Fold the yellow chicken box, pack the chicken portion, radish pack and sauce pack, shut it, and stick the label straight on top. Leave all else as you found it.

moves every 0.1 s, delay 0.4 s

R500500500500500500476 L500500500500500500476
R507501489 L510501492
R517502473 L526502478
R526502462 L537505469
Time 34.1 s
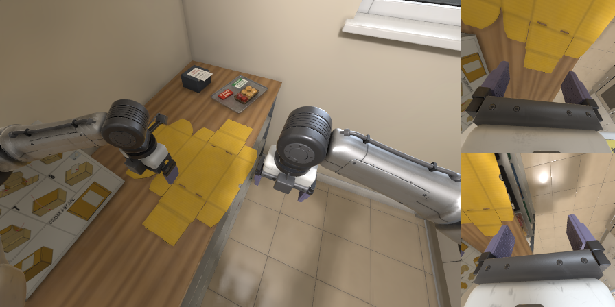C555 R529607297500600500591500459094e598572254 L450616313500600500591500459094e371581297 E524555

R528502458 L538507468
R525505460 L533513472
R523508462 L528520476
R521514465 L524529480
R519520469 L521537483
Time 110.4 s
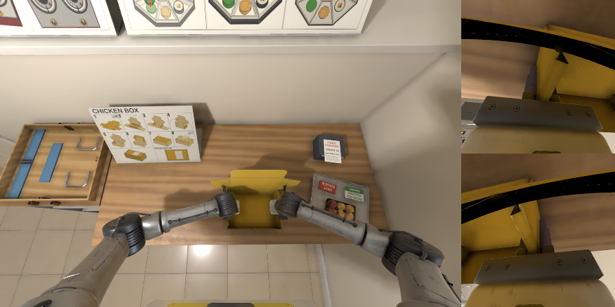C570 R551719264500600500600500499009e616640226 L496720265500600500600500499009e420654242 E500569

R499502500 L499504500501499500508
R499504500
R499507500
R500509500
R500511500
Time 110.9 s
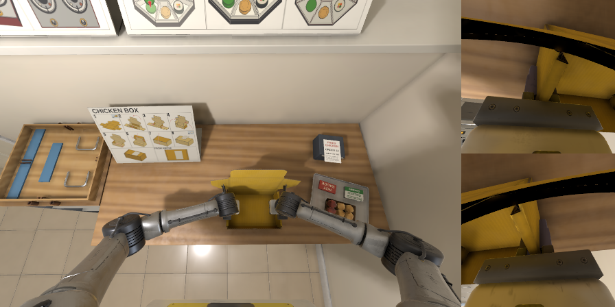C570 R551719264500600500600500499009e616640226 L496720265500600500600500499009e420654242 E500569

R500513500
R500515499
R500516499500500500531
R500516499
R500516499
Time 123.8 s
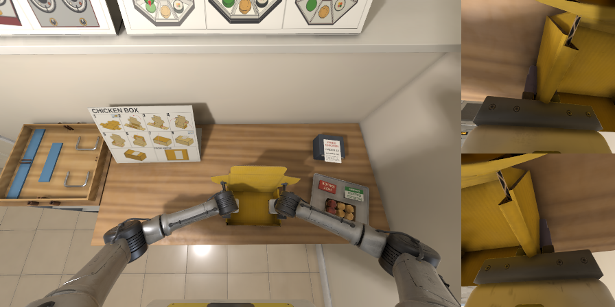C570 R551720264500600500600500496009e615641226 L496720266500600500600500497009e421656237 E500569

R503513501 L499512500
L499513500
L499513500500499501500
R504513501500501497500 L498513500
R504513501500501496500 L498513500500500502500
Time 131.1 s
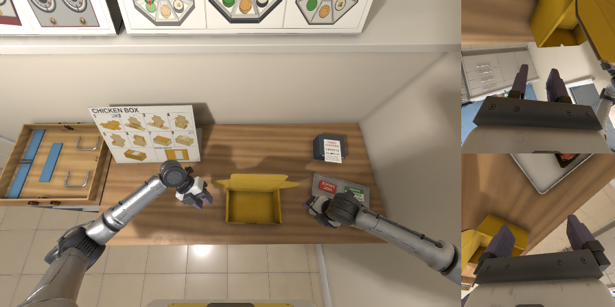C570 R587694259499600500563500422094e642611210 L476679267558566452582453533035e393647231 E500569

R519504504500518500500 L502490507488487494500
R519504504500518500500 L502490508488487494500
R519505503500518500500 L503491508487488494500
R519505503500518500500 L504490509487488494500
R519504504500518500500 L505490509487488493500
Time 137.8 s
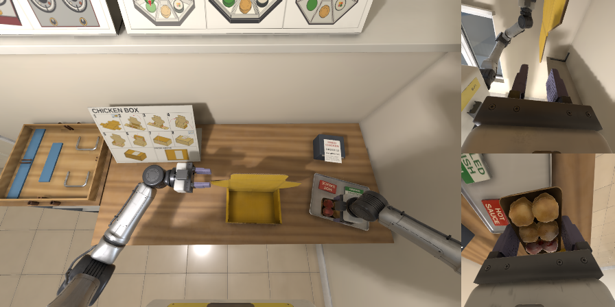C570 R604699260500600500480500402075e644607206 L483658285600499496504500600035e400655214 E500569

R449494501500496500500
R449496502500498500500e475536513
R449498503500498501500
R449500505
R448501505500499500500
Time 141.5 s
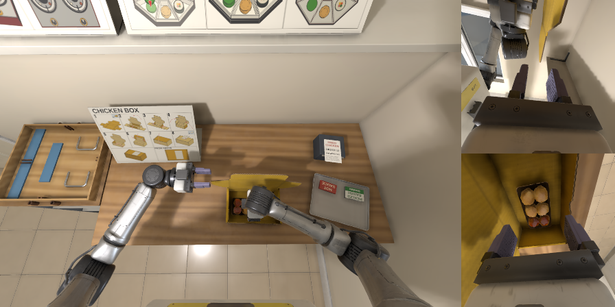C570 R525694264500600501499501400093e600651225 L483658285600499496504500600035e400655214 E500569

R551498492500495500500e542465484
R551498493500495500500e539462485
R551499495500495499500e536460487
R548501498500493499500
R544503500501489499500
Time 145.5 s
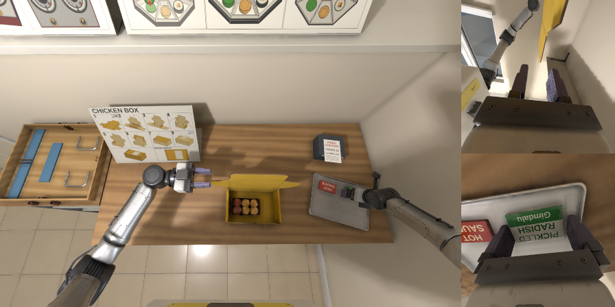C570 R644723278505598520597500474094e639614217 L483659285600499496504500600035e400655214 E500569

R500500500500500500497
hold
R500500500500500500497
hold
hold
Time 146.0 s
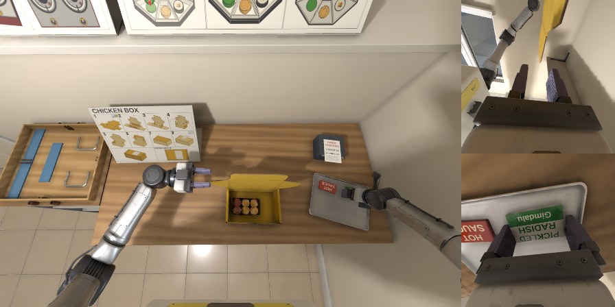C570 R644723278505598520597500474085e639614217 L483659285600499496504500600035e400655214 E500569

hold
R500497500
R500485500
R501471500
R502464500
R501466500
R500480500
R499494500
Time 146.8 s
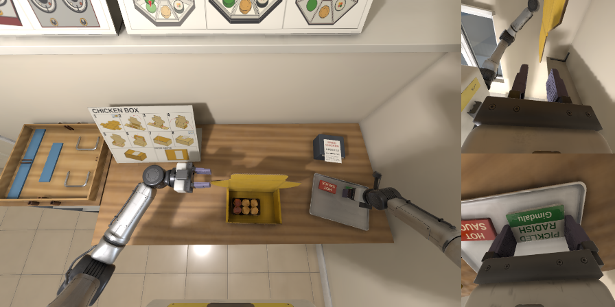C570 R644717278505598520597500475085e642609216 L483659285600499496504500600035e400655214 E500569

hold
hold
R484496495500507500500
R466492490500515500500
R458490487500519500500
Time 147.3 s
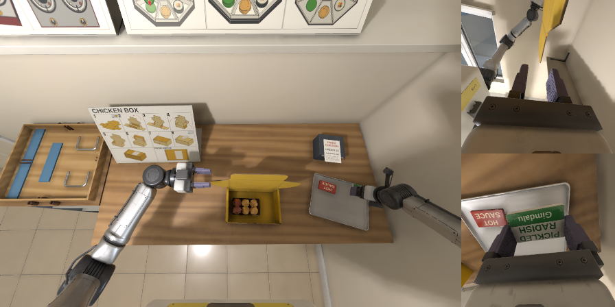C570 R644708278505598520597500474085e645602214 L483659285600499496504500600035e400655214 E500569

R458490487500519500500
R459490487500519500500
R459491487500519500500
R459491487500519500500
R459491487500519500500
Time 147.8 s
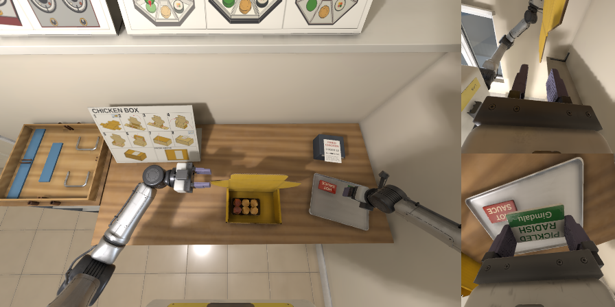C570 R630704274509598518589500454085e646601211 L483659285600499496504500600035e400655214 E500569

R459491487500519500500
R458491487500519501500e492518502
R458491487500518501500e491520503
R459491489500518500500e487525503
R458493490500519500500
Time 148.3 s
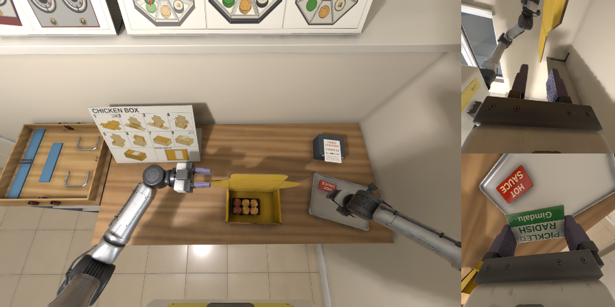C570 R608699267516598514567500426085e644607210 L483659285600499496504500600035e400655214 E500569

R456495493500518500500
R453497496500516500500
R451498500500514500500
R449499504500513500500e462541514
R448501506499512500500e459539516
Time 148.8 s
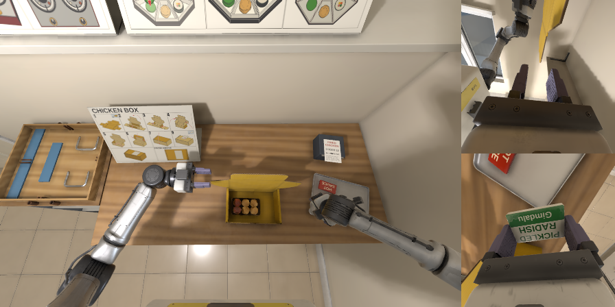C570 R585694261519598508538500407085e636622211 L483658285600499496504500600035e400655214 E500569

R448501506500512500500e454537515
R449503505500512500500e453533513
R456508506500511500500e457526510
R465515506500510500500e463520506
R481526504500506500500e477512501
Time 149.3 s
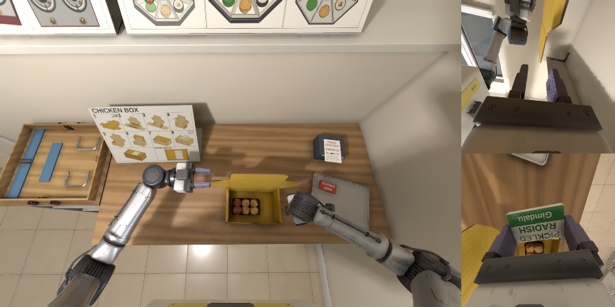C570 R555694263520598502510500401085e615643218 L483658285600499496504500600035e400655214 E500569

R494536502e489507497
R503542502e494504496
R504542502e494504496
R502536501e494503497
R500526500
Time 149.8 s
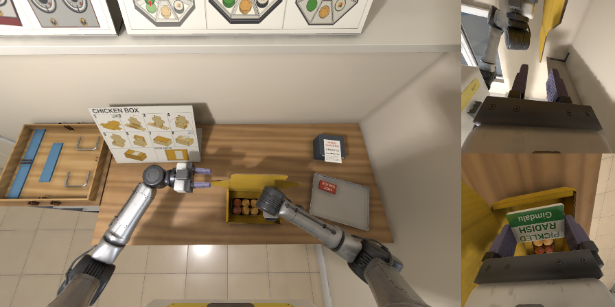C570 R540703265521598499496500400085e598653221 L483659285600499496504500600035e400655214 E500569

R497515500
R493508500500500500509
R494503501
hold
hold
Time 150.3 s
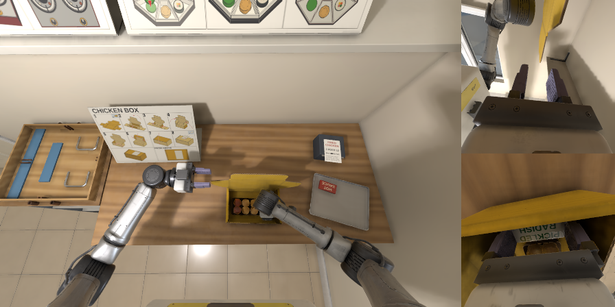C570 R540722266521598499496500400085e594655220 L483659285600499496504500600035e400655214 E500569

hold
hold
R500479499
R500459498
R501451498e513494504
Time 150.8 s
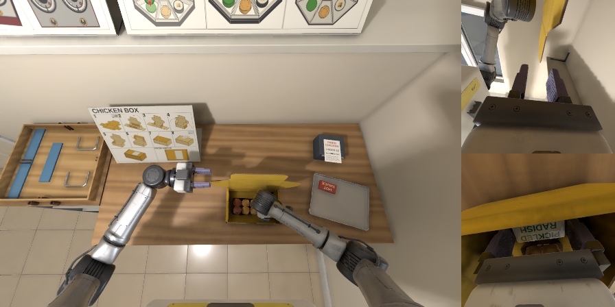C570 R539723266521598499496500400094e593656220 L483659285600499496504500600035e400655214 E500569

R501452498500500500500e512494506
R507457498500499500500e514492503
R515465496500498501500e519490499
R528478493499496502500e531484493
R539489491499495503500e541477487
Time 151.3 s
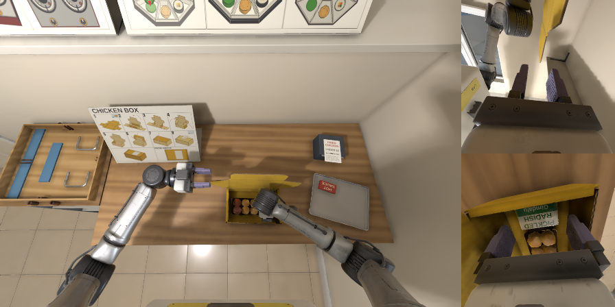C570 R539706265520598499496500400094e598653221 L483658285600499496504500600035e400655214 E500569

R546495490499494504500e547470482
R548497490500493504500e547465481
R547498493500493504500e543463484
R544500497500492504500e538462488
R537502502500489502500
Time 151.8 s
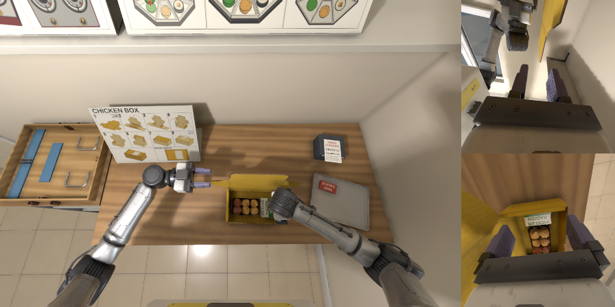C570 R553693262516599500503500400094e616643216 L483658285600499496504500600035e400655214 E500569

R530503505500486501500
R526504508500484500500
R524505510500483500500
R523506512500482500500
R523507513500482500500
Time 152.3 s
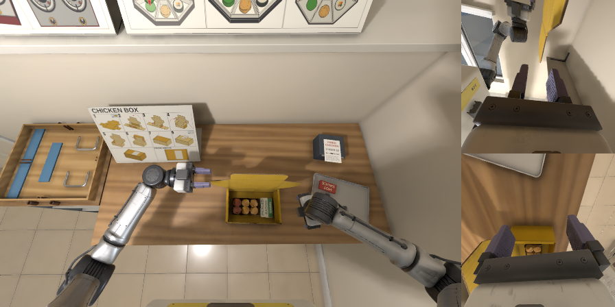C570 R575693260510599503520500402094e634625210 L483658285600499496504500600035e400655214 E500569

R523507514500483500500
R523506514500483499500
R523507513501483499500
R523507513501483500500
R523507514500482500500
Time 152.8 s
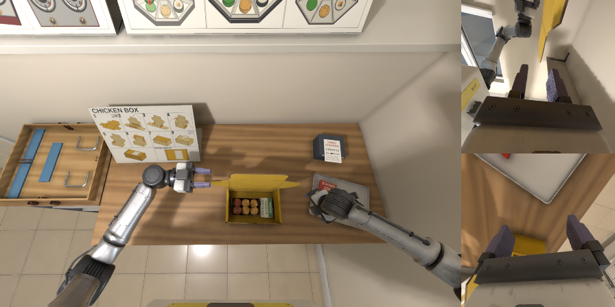C570 R588696266509599506551500414094e639617212 L483658285600499496504500600035e400655214 E500569

R523506514500482500500
R522506514500483500500
R522507513500483500500
R522507513501483500500
R521506512501484499500
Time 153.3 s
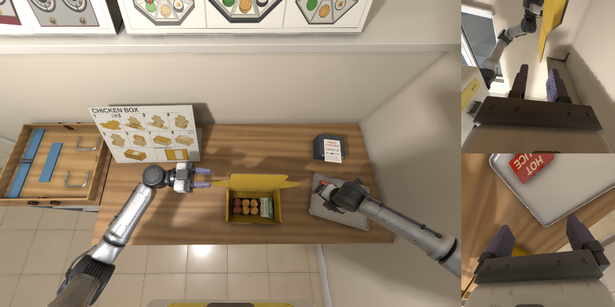C570 R601700273507599509576500435094e641612214 L483658285600499496504500600035e400655214 E500569

R513504508500490499500
R505501503500496500500
R500500500
hold
R500502502
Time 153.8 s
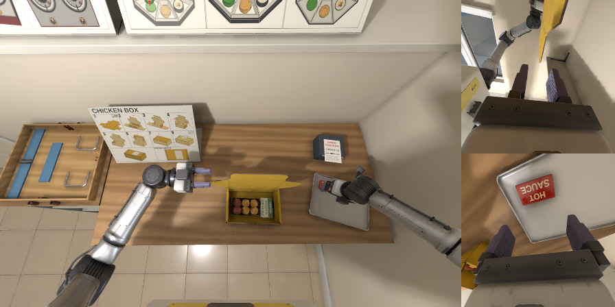C570 R613703280505599511592500461094e642610216 L483658285600499496504500600035e400655214 E500569

R502515510
R504528518500499500500
R503532517
R503530512500499500500
R502529506
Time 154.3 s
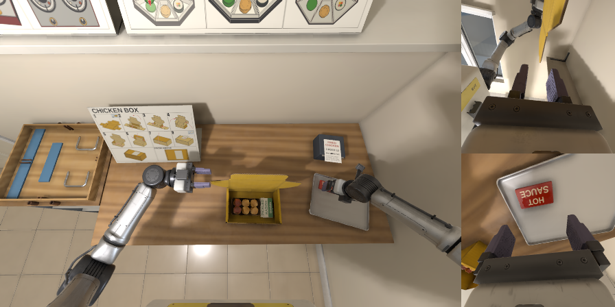C570 R613704281504599511593500462094e640612217 L483658285600499496504500600035e400655214 E500569

R501526502e488514508
R500515500
R500504500
hold
R500500500500500500497
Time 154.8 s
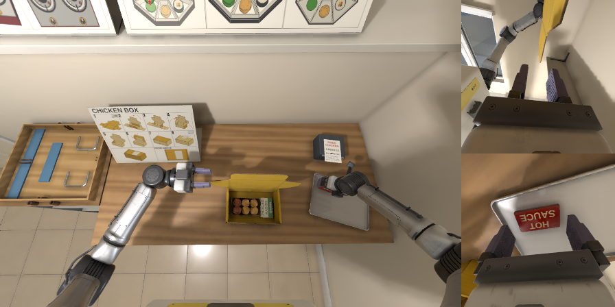C570 R615721287504599511593501464094e632624222 L483658285600499496504500600035e400655214 E500569

hold
hold
hold
R500500500500500500497
hold
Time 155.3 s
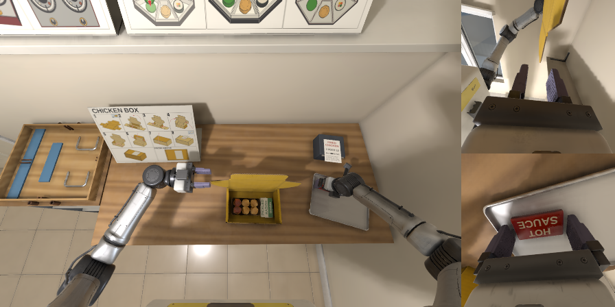C570 R615723287504599511593500464091e632625223 L483658285600499496504500600035e400655214 E500569

R500500500500500500497
hold
R500500500500500500497
hold
R500500500500500500497
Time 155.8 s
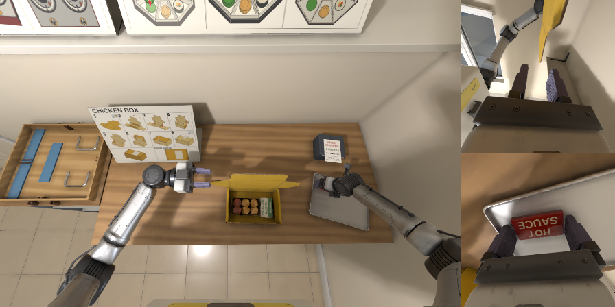C570 R615723287504599511593500464085e632625223 L483658285600499496504500600035e400655214 E500569

hold
R500500500500500500497
hold
hold
hold
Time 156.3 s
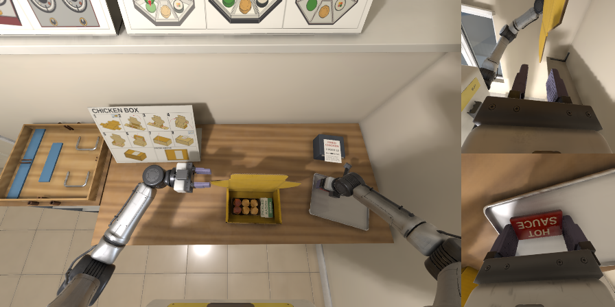C570 R615723287504599511593500464080e632625223 L483658285600499496504500600035e400655214 E500569

R500498500
R500485500
R500471500
R501464500
R501467500
R500480500
hold
R499500500
hold
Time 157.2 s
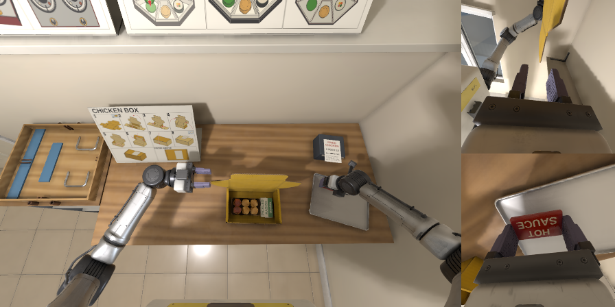C570 R615710287504599511593500464080e638616220 L483658285600499496504500600035e400655214 E500569

R499499499500501500500
R491495492500507500500
R482492484500514500500
R478491480500518500500
R478490480500518500500
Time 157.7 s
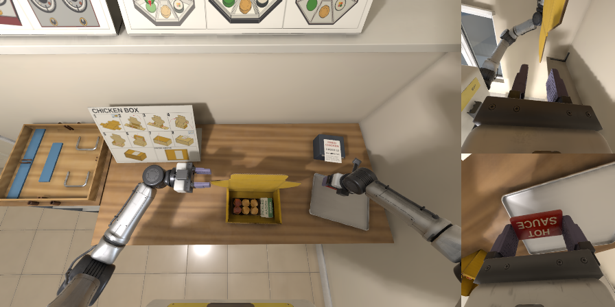C570 R615708287504599511593500464080e638615220 L483658285600499496504500600035e400655214 E500569

R479489480500518500500
R478490480500518500500
R477490480500518500500
R477490480499518500500
R478490480499517500500
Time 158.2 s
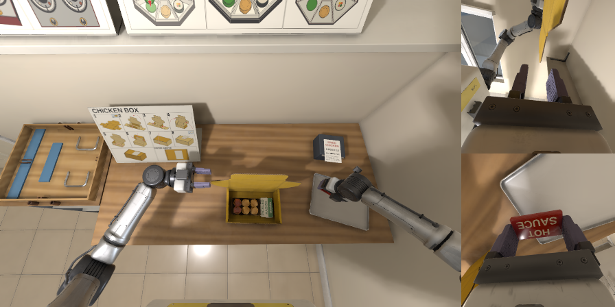C570 R604703278507599510578500437080e640614215 L483658285600499496504500600035e400655214 E500569

R477491481500517500500
R476492483500518500500
R475493485500518500500e494511498
R472493487500517500500
R469494490500515500500
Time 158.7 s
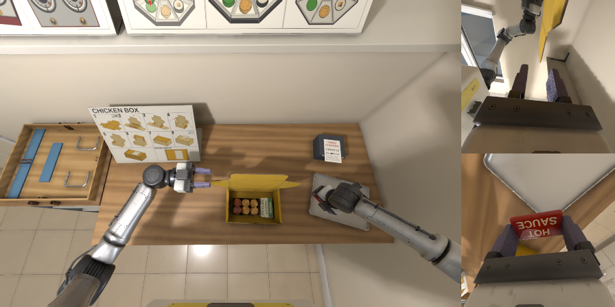C570 R593698268510599507556500417080e639617211 L483658285600499496504500600035e400655214 E500569

R461496494500514500500
R455498498500512500500
R452500502500511500500
R451501505500511500500e461536513
R451502506500511500500e458534515
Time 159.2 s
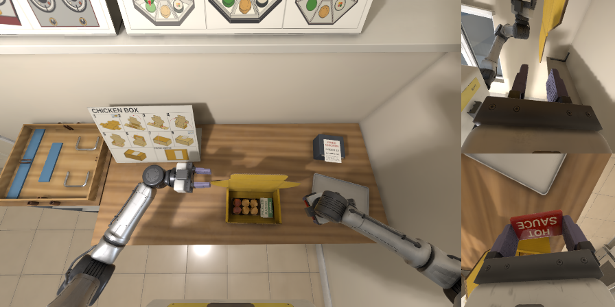C570 R577694261512599503527500404080e632627211 L483658285600499496504500600035e400655214 E500569

R452503507500511500500e457531513
R459509505500510500500e461525509
R469517504500507500500
R483528503500504500500
R494536503
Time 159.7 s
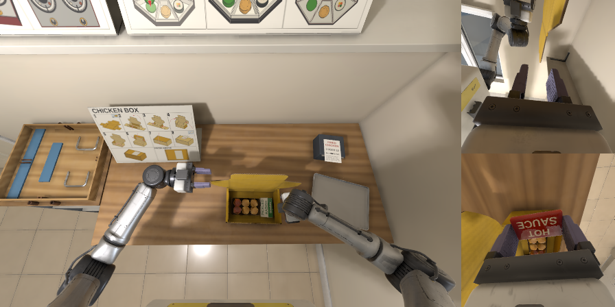C570 R549694264512599501503500400080e611647217 L483658285600499496504500600035e400655214 E500569

R499540502
R500539502e492505499
R500530501e495503501
R500519501500500500515
R500509500
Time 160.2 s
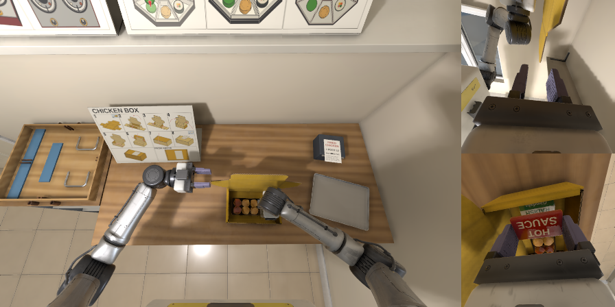C570 R540710266512599499496500400080e599653217 L483659285600499496504500600035e400655214 E500569

hold
hold
hold
hold
hold
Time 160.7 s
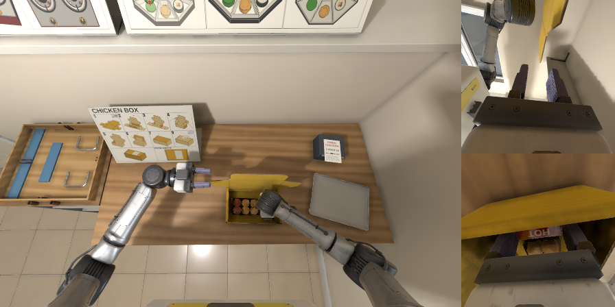C570 R540720266512599499496500400085e597654218 L483658285600499496504500600035e400655214 E500569

hold
R500478499 L517500501498500500495
R500456498 L533500503497500501500
R504448499e514492504 L540499503
R505452499500499501500e514491505 L537499502498499500500
R507463497500495504500e519489501 L531499500499499500494
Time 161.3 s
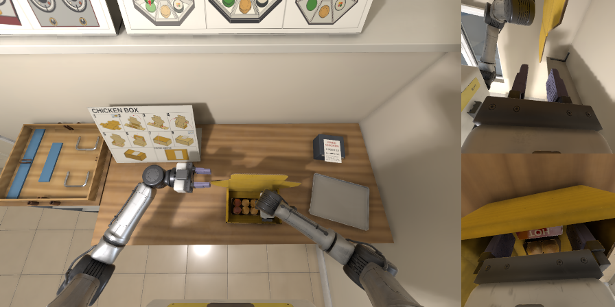C570 R539713266512599499496500400094e598654217 L488658286600499496504502600035e402655215 E500569

R512477495501491507500 L526500499
R516486496502488509500 L519500500500500501494
R518491496502486510500 L512500500
R519493496502485511500 L506500500500500500494
R520494495502485511500
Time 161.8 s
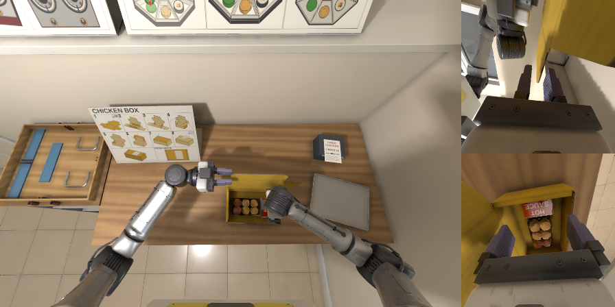C570 R544694264504600502505502400094e607649217 L505658286600500497503503600020e412659219 E500569

R520494495502485511500 L500500500500500500496
R520494496502485512500
R520494496502485512500 L499500500500500500497
R521494498502486511500
R520494499502486512500
